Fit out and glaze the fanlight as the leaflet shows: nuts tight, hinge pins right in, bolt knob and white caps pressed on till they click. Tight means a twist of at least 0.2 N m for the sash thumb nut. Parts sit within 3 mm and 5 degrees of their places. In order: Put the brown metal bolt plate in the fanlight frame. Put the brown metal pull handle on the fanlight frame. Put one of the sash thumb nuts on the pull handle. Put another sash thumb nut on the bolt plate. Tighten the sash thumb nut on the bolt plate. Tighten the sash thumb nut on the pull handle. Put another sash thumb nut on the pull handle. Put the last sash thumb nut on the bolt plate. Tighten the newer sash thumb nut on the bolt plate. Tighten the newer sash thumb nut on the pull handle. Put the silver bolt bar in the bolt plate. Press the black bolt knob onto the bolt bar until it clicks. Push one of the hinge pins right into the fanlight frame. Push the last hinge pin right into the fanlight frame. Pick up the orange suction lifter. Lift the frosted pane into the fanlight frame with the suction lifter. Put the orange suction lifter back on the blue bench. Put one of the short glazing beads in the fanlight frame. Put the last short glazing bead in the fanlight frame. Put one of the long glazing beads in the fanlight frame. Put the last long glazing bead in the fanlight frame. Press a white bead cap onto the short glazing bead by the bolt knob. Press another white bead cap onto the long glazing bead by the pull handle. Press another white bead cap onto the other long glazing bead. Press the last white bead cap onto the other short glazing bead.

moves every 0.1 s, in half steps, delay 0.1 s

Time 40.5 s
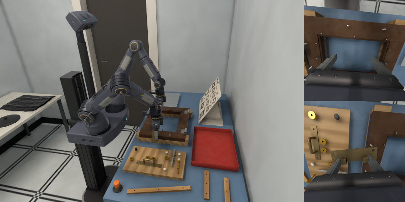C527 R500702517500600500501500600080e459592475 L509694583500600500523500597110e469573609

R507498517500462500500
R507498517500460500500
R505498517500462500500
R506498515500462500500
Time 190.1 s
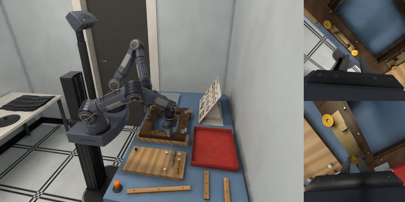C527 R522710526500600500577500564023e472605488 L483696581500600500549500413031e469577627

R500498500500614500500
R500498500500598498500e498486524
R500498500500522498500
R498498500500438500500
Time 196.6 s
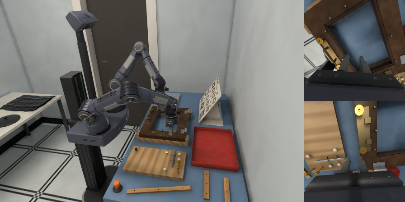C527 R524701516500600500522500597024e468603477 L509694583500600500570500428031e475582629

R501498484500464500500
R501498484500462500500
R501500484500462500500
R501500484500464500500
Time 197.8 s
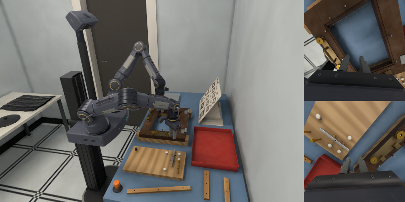C527 R526701506500600500443500582024e466608467 L509694583500600500570500428031e475582629

R500500486500464500500
R500502488500464500500
R500502488500464500500
R500502488500464500500e500518486
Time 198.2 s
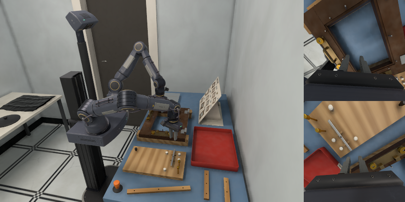C527 R526701503500600500423500563024e466610465 L509694583500600500570500428031e475582629

R500504488500462500500
R500504490500462500500
R500504490500462500500
R499504492500464500500
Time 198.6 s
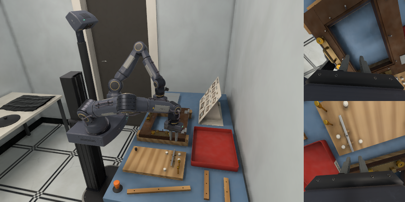C527 R526702501500600500408500539024e465613462 L509694583500600500570500428031e475582629

R500510490500466500500
R501532484500476500500
R502554478500488500500
R501558484
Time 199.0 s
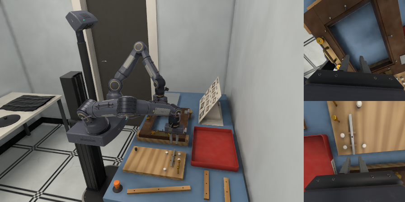C527 R527709498499600500402499522024e466617461 L509694583500600500570500428031e475582629

R499550494
R498528500
Re501512496
hold
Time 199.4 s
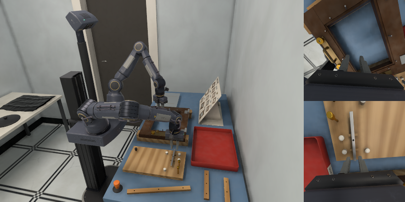C527 R527716497499600500402499522024e467621461 L509694583500600500570500428031e475582629

R496498499
hold
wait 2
R499514504500500498500
R499530508
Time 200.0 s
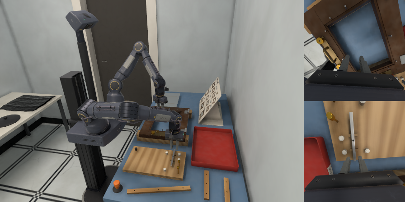C527 R527716497500600500402500522024e468622460 L509694583500600500570500428031e475582629

R497536508
R498530502
R498520500
R498506500
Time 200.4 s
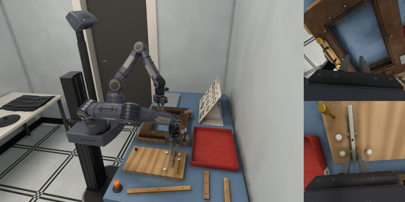C527 R527723498500600500402500522024e469626461 L509694583500600500570500428031e475582629

hold
R498498500500500500476
R498498500
hold
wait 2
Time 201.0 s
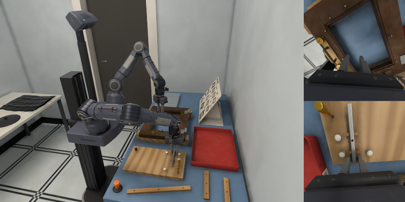C527 R527723498500600500402500522017e469626461 L509694583500600500570500428031e475582629

hold
hold
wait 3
R498476500
R496450501
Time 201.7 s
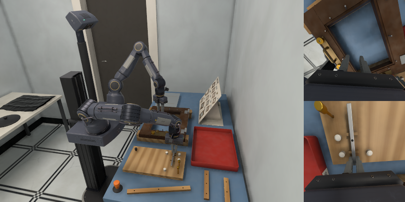C527 R527723498500600500402500522009e469625461 L509694583500600500570500428031e475582629

R486424510e483456495 L498498500
R477414517498498500500e479450495
R470434522500486500500e480458497
R466460525500474500500e486472498
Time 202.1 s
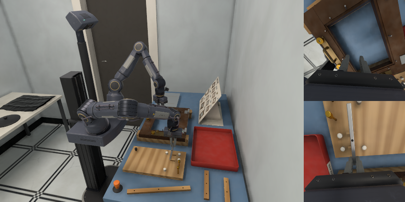C527 R524708500501600500402501521009e464615460 L509694583500600500570500428031e475582629

R461484526500466502500
R461488528500464500500
R454492533500462500500
R452496535500464500500
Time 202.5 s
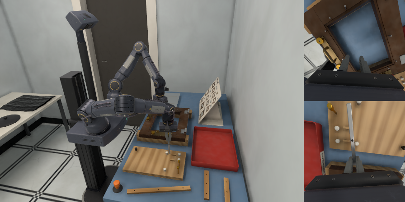C527 R516704506501600500400501496009e462611459 L509694583500600500570500428031e475582629

R447498538500462502500
R447498538500464502500
R449498538500464500500e499494504
R449498538500464500500e501498504
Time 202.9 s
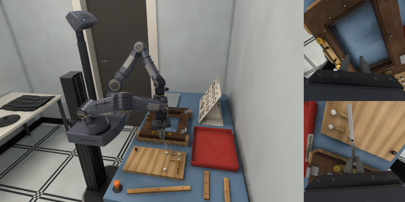C527 R505704514500600500405500469009e462609460 L509694583500600500570500428031e475582629

R447498538498464500500e503498505
R447498538500464500500e505496509
R447498538500464500500e506496511
R447498538500462500500
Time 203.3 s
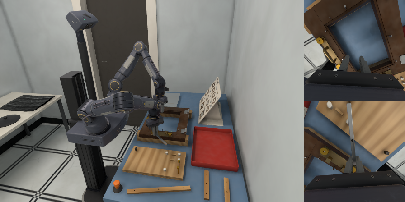C527 R494704522500600500417500444009e462608462 L509694583500600500570500428031e475582629

R447498538500462500500
R447498540500462500500
R449498538500464500500
R447498538500464500500
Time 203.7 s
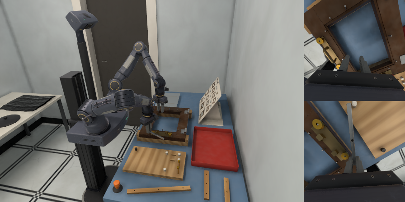C527 R484704530500600500436500423009e464607466 L509694583500600500570500428031e475582629

R448500536500464500500
R452500535500464500500e517508523
R456502531500464500500
R459504528500464500500
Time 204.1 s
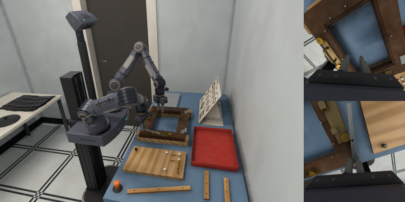C527 R473704538500600500458500409009e468608471 L509694583500600500570500428031e475582629

R461510528500468500500
R461516528500476500500
R470528522500486500500
R482534511
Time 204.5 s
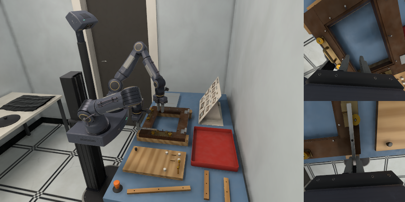C527 R466707544500600500478500402009e472610477 L509694583500600500570500428031e475582629

R491524503
hold
hold
R498498500
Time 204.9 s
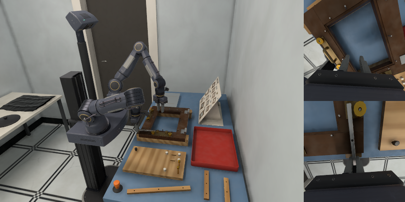C527 R464712545499600500479500402009e473612479 L509694583500600500570500428031e475582629

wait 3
R500498500500502498500
R502498502
R506498503500502498500
R508498501
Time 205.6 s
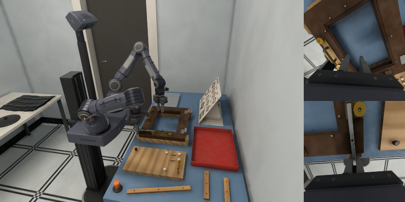C527 R465712545500600500478500402009e473612479 L509694583500600500570500428031e475582629

R509498497e499508492
R509498497
R509500497
R509498497
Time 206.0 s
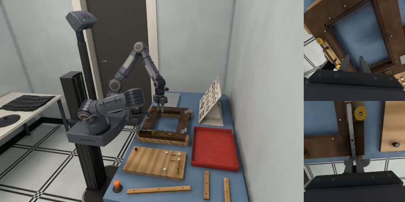C527 R467712545500600500477500403009e473613478 L509694583500600500570500428031e475582629

R509498497
hold
hold
hold
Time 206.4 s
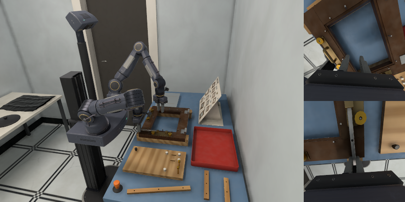C527 R468712545500600500477500403009e473613477 L509694583500600500570500428031e475582629

R513498496
R527498494
R534498491
R534498491
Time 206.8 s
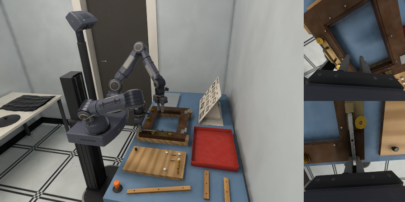C527 R472712544500600500477500403009e473614476 L509694583500600500570500428031e475582629

R536498490
R538498490
R538498492
R536498492e502514490
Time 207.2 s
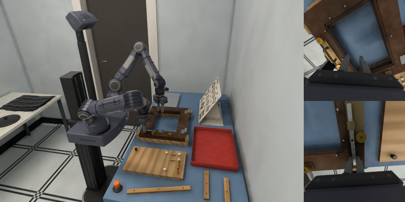C527 R480712542500600500477500403009e472614474 L509694583500600500570500428031e475582629

R534498491e502514490
R532498493
R517498497
R504498499
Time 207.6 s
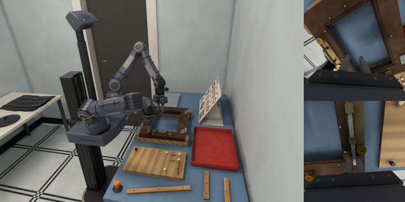C527 R488712540500600500477500403009e472616473 L509694583500600500570500428031e475582629

hold
hold
R498498500500500500515
R498498500500500500509
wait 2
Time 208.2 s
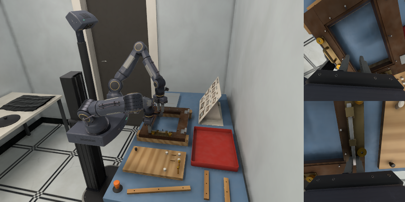C527 R488712540500600500477500403017e472616473 L509694583500600500570500428031e475582629

hold
hold
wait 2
R483500503
R468500507
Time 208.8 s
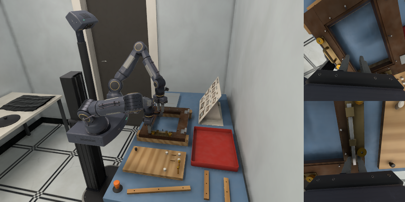C527 R488711540500600500477500403018e472616473 L509694583500600500570500428031e475582629

R462498508
R466498507
R479500505
R492500501
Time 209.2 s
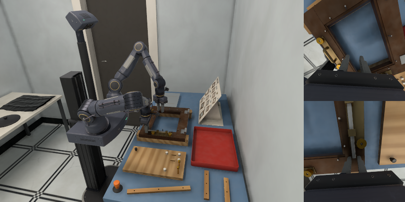C527 R481711542500600500477500403018e472615474 L509694583500600500570500428031e475582629

hold
R498498500500500500482
R498498500
hold
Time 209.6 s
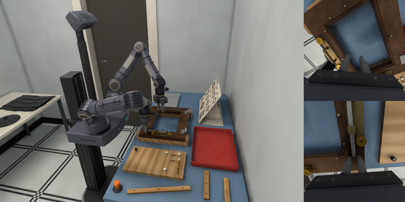C527 R481712542500600500477500403010e472615474 L509694583500600500570500428031e475582629

hold
hold
R507500497
R517500495
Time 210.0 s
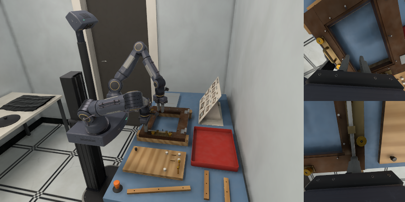C527 R481712542500600500477500403000e472615474 L509694583500600500570500428031e475582629

R521500493
R521498493
R519498493
R519498495
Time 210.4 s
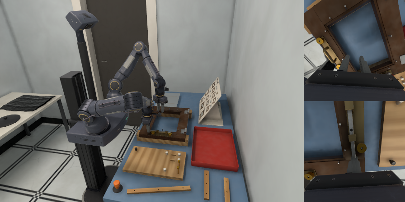C527 R486712540500600500477500403000e472615473 L509694583500600500570500428031e475582629

hold
R502500498
hold
hold
R496490501 L503498519500494500500
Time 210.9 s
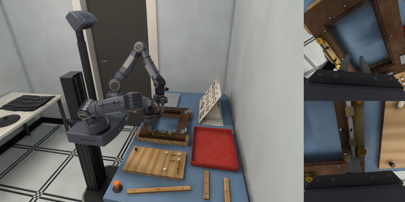C527 R488712540500600500477500403000e472616473 L509694583500600500570500428031e475582629

R488482498 L507498542500486500500
R475480478500504500500e482486475 L513498567500480500500
R463484452500508500532e467482454 L516498579500478500500
R453488430500514500500e453474440 L513500569500480500500
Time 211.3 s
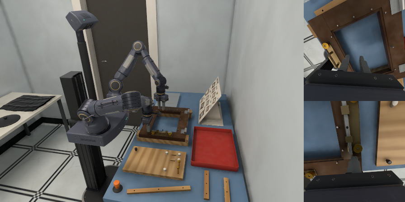C527 R483708535500600500474500403000e468612468 L512694596500600500579500438031e471581634

R443494416500520500500e442470434 L510500550500484500500
R438500409500522500500e432470432 L504498525
R438504409500522500500e427472436 L501498508
R442510418500520500500e432480444
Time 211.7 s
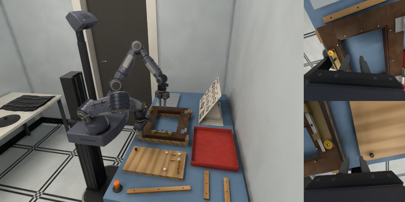C527 R471708517500600500460500408032e455606454 L513694603499600500583500444031e469581637

R447520425500518500500e441490452
R465532452e474510472
R481538477e502524486
R495526493e511522496
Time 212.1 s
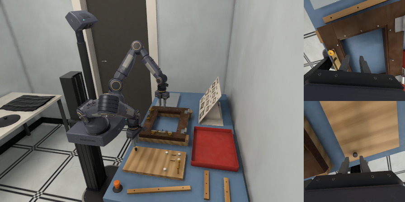C527 R464714506500600500453501412032e448607447 L513694603500600500583500444031e469581637

hold
R498500500
hold
hold
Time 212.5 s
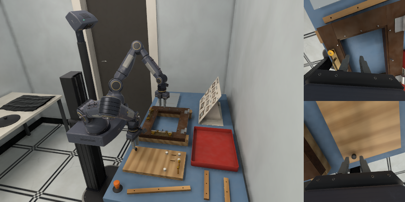C527 R464716506500600500453500412032e448608447 L513694603500600500583500444031e469581637

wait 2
R497514504
R495528505
R495534503
R498530500
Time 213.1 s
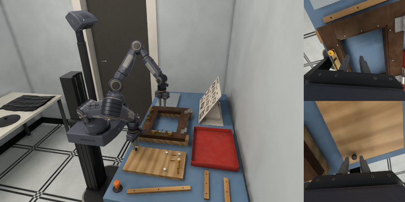C527 R463719506500600500453500412032e451612447 L513695603500600500583500444031e469581637

R498520500498502500500
hold
hold
R498498500500500500475
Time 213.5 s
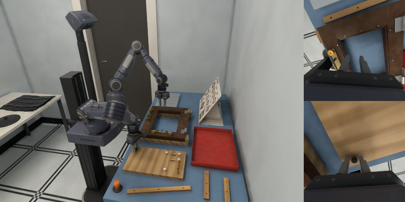C527 R463723506500600499452500412032e453614447 L513694603500600500583500444031e469581637

hold
hold
hold
hold
hold
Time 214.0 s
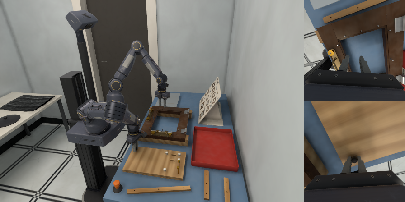C527 R463723506500600499452500412016e453614447 L513694603500600500583500444031e469581637

hold
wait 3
R498476502
R502450502
R513428510e470444507
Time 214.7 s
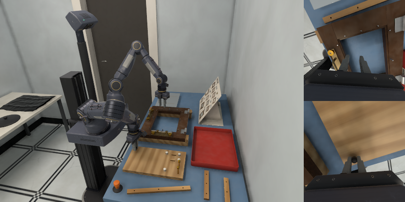C527 R464718506500600499452500412016e451610448 L513695603500600500583500444031e469581637

R529420519500502500500e474448512
R549436532500514500500
R568458543502528500500
R581476554502534500500
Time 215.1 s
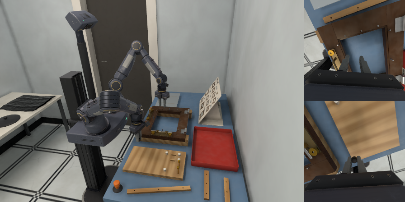C527 R474705513500600500444500417016e450602452 L513694603500600500583500444031e469581637

R588484557500532500500
R590490559498532498500
R588490557500530498500e556526552
R588488557500530498500e553530551
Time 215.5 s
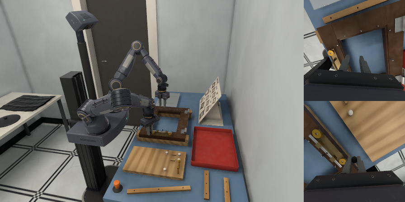C527 R493702525500600499426500433016e462606463 L513694603500600500583500444031e469581637

R586490554500528498500
R568492543500522498500
R546494530500516498500
R520496513
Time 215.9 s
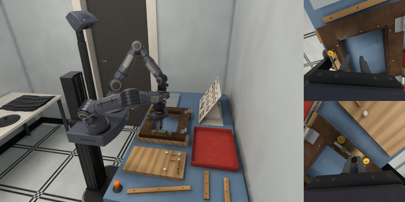C527 R508700535500600500416500446016e470611473 L513695603500600500583500444031e469581637

R506498503500502500500
hold
hold
hold
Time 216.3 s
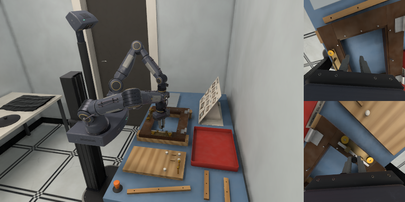C527 R509700535500600499415500447016e471611474 L513695603500600500583500444031e469581637

hold
hold
hold
hold
hold
R496498497
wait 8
R498500500
R498504502
R496508501
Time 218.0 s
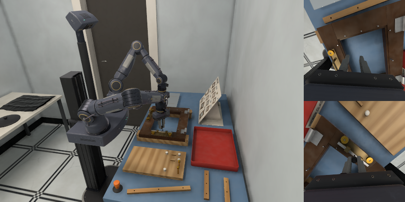C527 R509701535500600499415500447016e471611474 L513695603500600500583500444031e469581637

R496508501
R496508501
R498510500500502500500
R498510500
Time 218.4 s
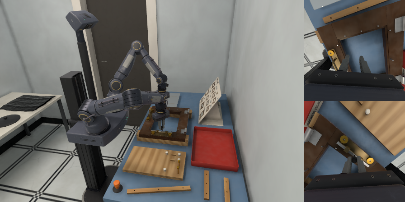C527 R508703536500600500415500447016e471612474 L513695603500600500583500444031e469581637

R498508500
R498508498
R498510498
R498510500
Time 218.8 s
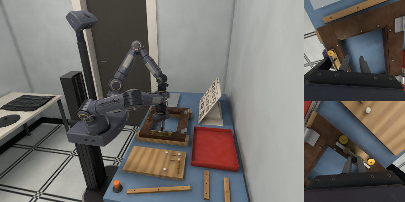C527 R508705535500600499415500448016e472613475 L513695603500600500583500444031e469581637

R498510500
R498508500
R498498500
hold
